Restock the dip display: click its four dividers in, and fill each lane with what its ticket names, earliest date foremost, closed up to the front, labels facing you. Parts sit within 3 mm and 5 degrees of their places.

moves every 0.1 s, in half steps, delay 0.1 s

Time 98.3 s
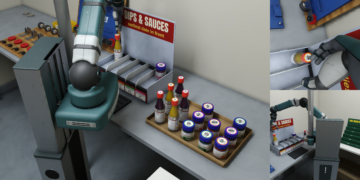C536 R471666628495590458512543590042t515518624i524575626m507575625e460585539

R539502380497586514500
R542502381498586513500
R545504381498588513500
R546504383498586513500
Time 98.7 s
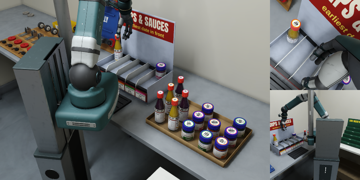C536 R478666603462588471558547566042t515518624i524575626m507575625e461569519

R548504387497586511500
R549504388497586511500
R549506388497586511500
R548506391499588510500
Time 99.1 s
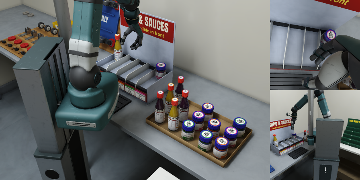C536 R486667580445584502582554519042t515518624i524575626m507575625e460562501

R549506395499588510500
R548506398498586508500
R549506400500586507500
R549508403500588507500
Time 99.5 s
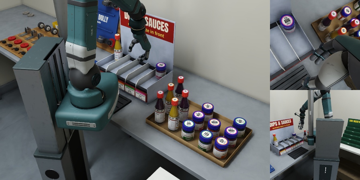C536 R496668559452580536573559466042t515518624i524575626m507575625e456558487

R550508404500588507500
R550510409500586507500
R552510412500588507500
R554510416500588507500
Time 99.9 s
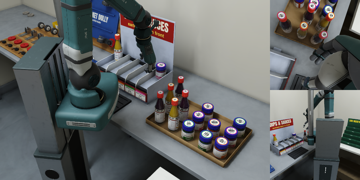C536 R507670540480578559535562430042t515518624i524575626m507575625e452558479

R555512417499588505500
R557516421500588504500
R561518423500588504500
R563522427499586505500
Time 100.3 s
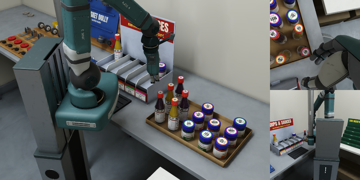C536 R519672522518578560483562424042t515518624i524575626m507575625e452558479

R564526433499584505500
R558534446499574503500
R546542460499560503500
R529534478499540503500
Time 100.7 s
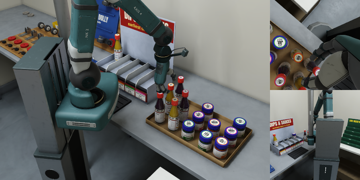C536 R533678507546579540440561447042t515518624i524575626m507575625e463559482

R513518490500520500500
hold
hold
hold
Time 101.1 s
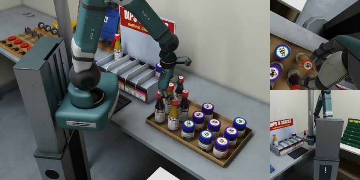C536 R537683504552580530431560460042t515518624i524575626m507575625e469560484

R502524503t500496500i500504500m500504501
R500548504
R501556502t500497500m500503500
R500552500500502500500
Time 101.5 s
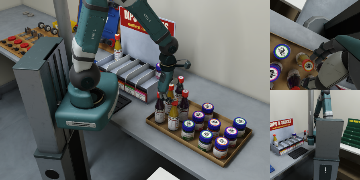C536 R537688505552580531431560459048t515515624i524578626m507578626e473561485

R497542499
R498530501
R500514500
R500504500
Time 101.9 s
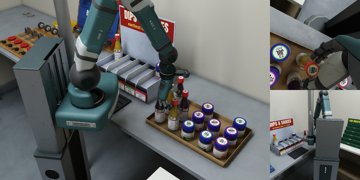C536 R537697505552580530431560460050t515514624i524579626m507579625e481564488

hold
hold
Rt500506500i500495500m500495500
hold
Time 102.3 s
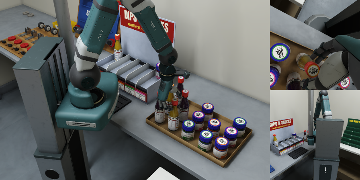C536 R537698505552580530431560460049t515514624i524579626m507579625e481565488

Rt500506500i500494500m500495500
Rt500505500i500494500m500495500
Rt500504500i500494500m500495500
Rt500504500i500494500m500498500
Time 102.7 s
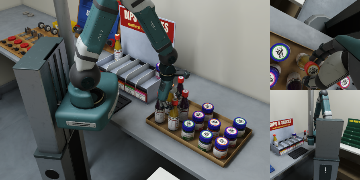C536 R537698505552580530431560460035t515521625i524571626m507572625e481565488

Rt500501500i500498500
Rt500507499i499496499m500497499
Rt501513497i499494498m499494498
Rt501513497
Rt501513497i499492498m500493498
R499500498t501513497
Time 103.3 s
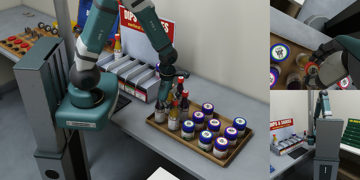C536 R537697505552580530431560460031t515523624i524569626m506570625e481565488

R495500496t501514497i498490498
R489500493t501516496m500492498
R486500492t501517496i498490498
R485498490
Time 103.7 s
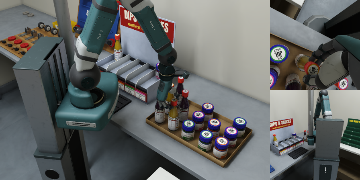C536 R535697504552580530430560460029t515524624i524568625m506569625e480564488

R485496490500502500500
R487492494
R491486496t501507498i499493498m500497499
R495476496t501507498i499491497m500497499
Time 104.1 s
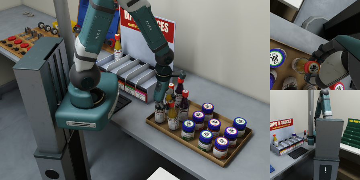C536 R532696502552580529430559461023t515529623i524567626m506567624e478563486

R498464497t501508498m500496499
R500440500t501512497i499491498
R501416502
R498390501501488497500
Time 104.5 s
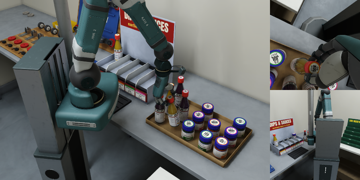C536 R532689502552580529430560461024t515528624i524567625m506567624e470560484

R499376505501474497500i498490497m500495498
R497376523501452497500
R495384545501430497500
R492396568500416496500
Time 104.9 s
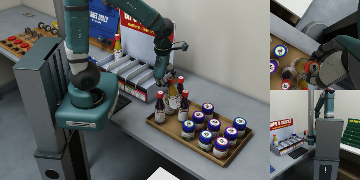C536 R531664504546579539440561448023t514529623i524567625m506567624e451558478

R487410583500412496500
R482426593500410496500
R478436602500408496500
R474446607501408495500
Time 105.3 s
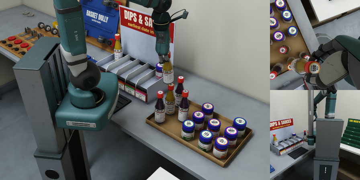C536 R527644521516579560484562423023t514529623i524567625m506567624e445558475

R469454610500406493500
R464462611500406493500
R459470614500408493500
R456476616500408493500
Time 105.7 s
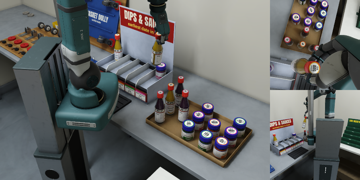C536 R519634544477579557538561431023t514529624i524567625m506567624e449558477

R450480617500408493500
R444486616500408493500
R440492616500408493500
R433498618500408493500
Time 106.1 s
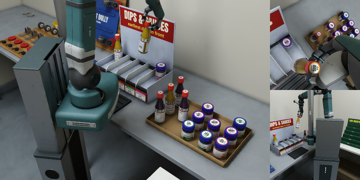C536 R508630567450581530576558471023t514529623i524567625m506567624e457558487

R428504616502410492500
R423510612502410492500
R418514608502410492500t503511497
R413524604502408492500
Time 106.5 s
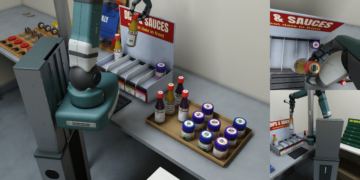C536 R494631589446584493580554526023t514529623i524567625m506567624e461562502

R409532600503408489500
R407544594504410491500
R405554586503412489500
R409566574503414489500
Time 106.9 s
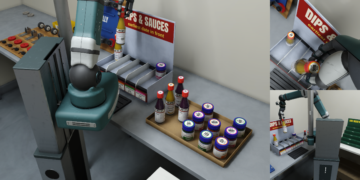C536 R476637609467587463549549572023t516529624i524567625m506567624e460569519

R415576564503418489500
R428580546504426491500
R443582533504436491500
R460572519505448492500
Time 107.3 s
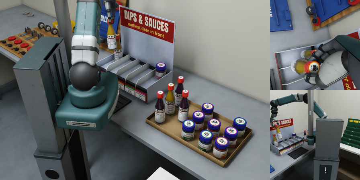C536 R460652622500589454502546589023t516529624i524567625m506567624e455578533

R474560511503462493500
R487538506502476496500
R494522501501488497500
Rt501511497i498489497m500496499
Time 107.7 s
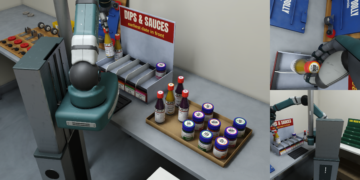C536 R455665625518589458478545586023t516529624i524567625m506566624e452582537

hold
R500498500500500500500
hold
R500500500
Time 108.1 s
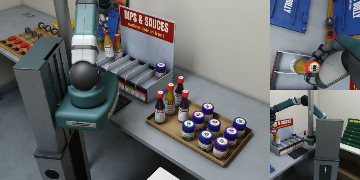C536 R455666625519589459476545586023t515529624i524567625m506567625e452583538

R502512499503500501500
R504526502504500500500
R508534505506502499500
R510536505507502500500
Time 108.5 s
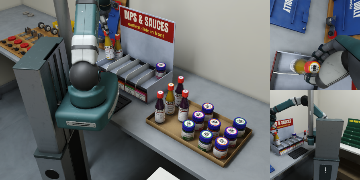C536 R455669625519590460476544587023t515529624i524567625m506567625e452583538

R509534504507502500500
R507528503
R504520502
R501516502502500499500
